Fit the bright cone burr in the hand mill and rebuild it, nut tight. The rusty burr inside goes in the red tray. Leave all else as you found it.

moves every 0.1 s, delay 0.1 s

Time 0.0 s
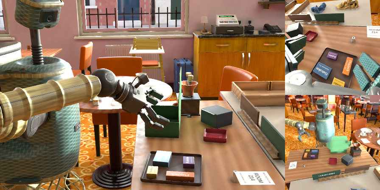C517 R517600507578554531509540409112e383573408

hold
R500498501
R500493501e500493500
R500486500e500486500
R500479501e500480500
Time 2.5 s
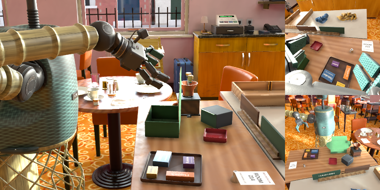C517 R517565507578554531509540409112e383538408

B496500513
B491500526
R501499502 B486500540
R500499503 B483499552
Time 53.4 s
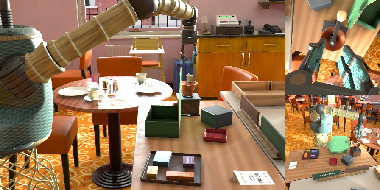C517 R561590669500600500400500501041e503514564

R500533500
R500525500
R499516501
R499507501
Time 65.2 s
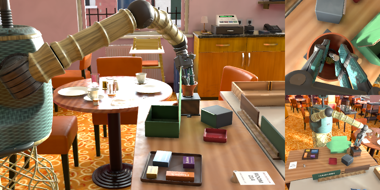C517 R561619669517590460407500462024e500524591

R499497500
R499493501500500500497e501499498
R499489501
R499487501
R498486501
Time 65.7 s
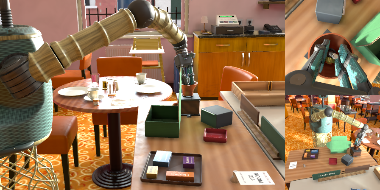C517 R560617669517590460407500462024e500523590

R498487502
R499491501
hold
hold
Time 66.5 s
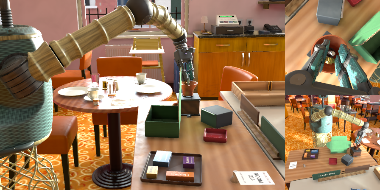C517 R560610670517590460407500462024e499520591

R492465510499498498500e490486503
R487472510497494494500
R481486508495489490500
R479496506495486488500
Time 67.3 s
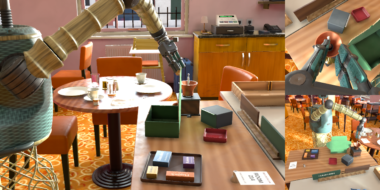C517 R547599676548578460423515438024e487504594

R480504505494487488500e480485511
R480506505494487489500
R480507506495486489500
R481508506495487488500
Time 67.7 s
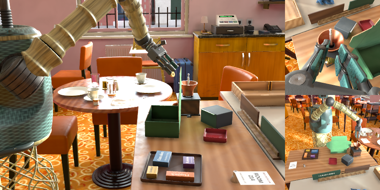C517 R539602679568565466441521422024e478498599

R480509507495487488500
R480512507495486489500e481496519
R481513507495486489500e482498519
R481514506495487488500e487504519
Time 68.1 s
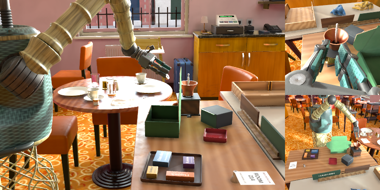C517 R530606682584549477462524410024e469494607

R480516507495487488500e500512514
R481518507495487488500e514521508
R482520507495487488500e521527507
R481521508495486488500e522530507
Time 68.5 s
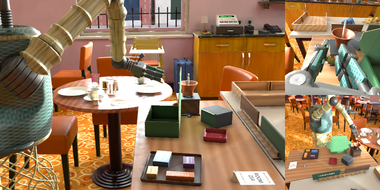C517 R522613685594532492485521403024e469498613

R480521509495486488500e519531509
R480521508494486488500e506526517
R481522508494487488500e501525520
R480523508495487488500e502529520
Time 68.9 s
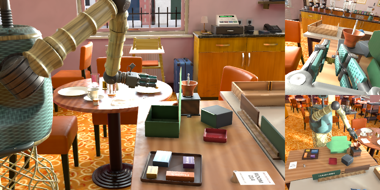C517 R514622688598515511508514401024e475510617

R480527507495487488500e497529524
R483533507495487489500e490530530
R484538507496489490500e498538525
R489538505498493493500e511545514
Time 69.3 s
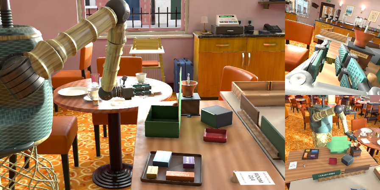C517 R506634692596500529529503404024e474522628

R496535501499496497500e510538509
R499525500e504525507
R498515501e501515505
R499507500
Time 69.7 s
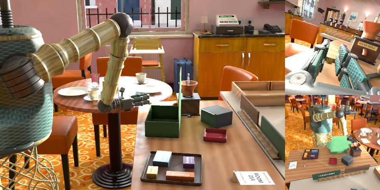C517 R504648693594496534534501406024e477538633

hold
hold
R500499500
R500500500
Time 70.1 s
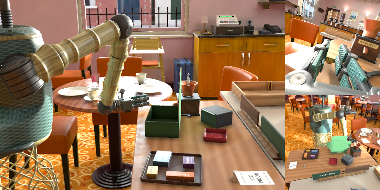C517 R504649693594497534534501406024e477540634

R500502500
R500503500
R500504500
R500504500500500499500
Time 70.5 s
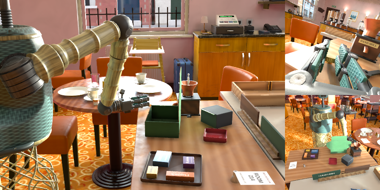C517 R504650693594497534534501406024e477540634

R500500500500500500500
hold
hold
hold
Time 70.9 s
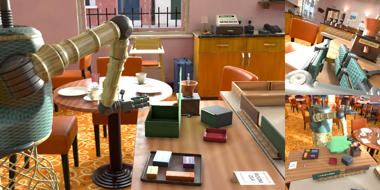C517 R504650693594497534534501406024e477541634

hold
hold
R500499500500500500506
hold
hold
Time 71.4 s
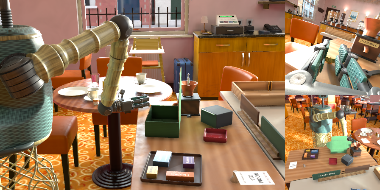C517 R504650693594497534534501406029e477540634

hold
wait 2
R500500500500500500540
R500500500500500500540
R500500500500500500540
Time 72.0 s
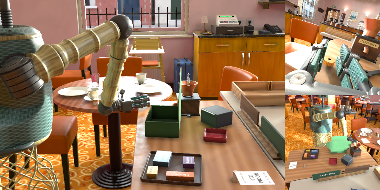C517 R504650693594497534534501406035e477540634

R499500500500500500540
R499500500500500500535
hold
hold
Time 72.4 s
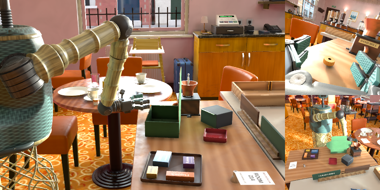C517 R504650693594497534534501406109e477540634

hold
R500497500
R500491500
R500481499
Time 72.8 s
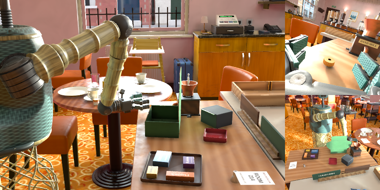C517 R504649693594497534534501406108e477540634

R500469499e498473490
R500458500e497464485
R499450500e495458481
R499449499500503501500e495458479
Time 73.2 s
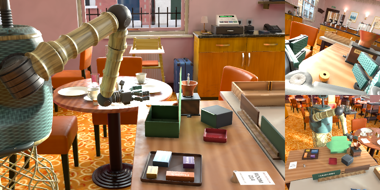C517 R504635693594497534534501406108e475529630

R500452499501508504500e499462476
R502456499501512508500e502469474
R505460498501514509500e504474474
R509464496502515509500e506480476
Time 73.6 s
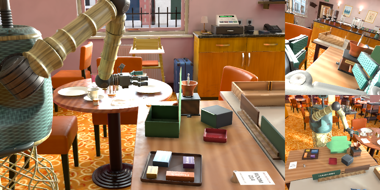C517 R504614692598505521521504402108e475512620

R514468494502515510500e509485476
R519473493502515510500e511489476
R524477491502515510500e512493477
R529482489502515510500e514497478
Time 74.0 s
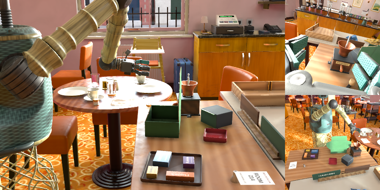C517 R511601689598519499498508400108e478505609

R534486487502515510500e516501479
R538490486501515510500e517505480
R539492485501515510500e517508482
R541492485502515509500e516509483
